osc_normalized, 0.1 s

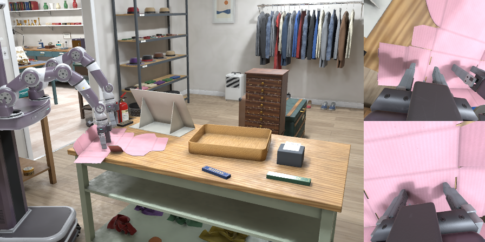R 522 -40 796, 10 0 -99, -1 -100 0, 94. L 533 159 862, 17 -20 -96, -3 -98 20, 46. Base. Camera 1036 -1930 1514, -3 95 -30, 100 3 -2

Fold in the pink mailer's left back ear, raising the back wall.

[0.000, 0.000, 0.000, 0.000, 0.000, 0.000, -1.00, 0.112, 0.055, -0.061, 0.038, -0.001, 0.004, 0.02, 0.000, 0.000, 0.000]
